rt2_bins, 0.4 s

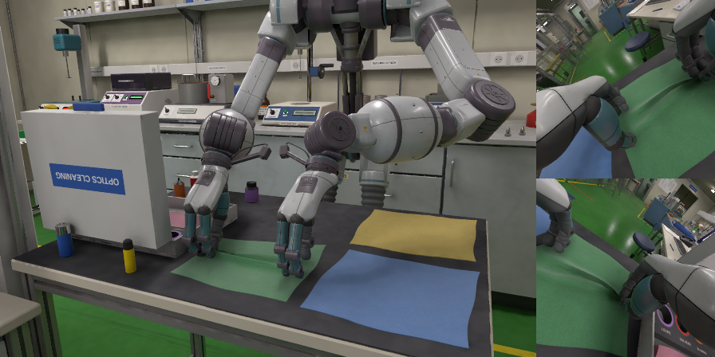R 804 -81 19, 0 0 -100, 100 -1 0, 0, tips 23 51 151, 30 71 153, 6 72 153. L 796 111 22, 1 -1 -100, -100 1 -1, 55, tips 21 -20 153, 30 -96 154, 5 -96 155. Base. Camera 1510 387 377, -88 -41 -25, -42 91 -3

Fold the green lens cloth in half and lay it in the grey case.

0 128 128 128 128 128 128 255 128 128 128 128 128 128 128 128 128 127 128 124 128 126 128 135 128 128 128 128 128 128 128 128 128 128 128 128
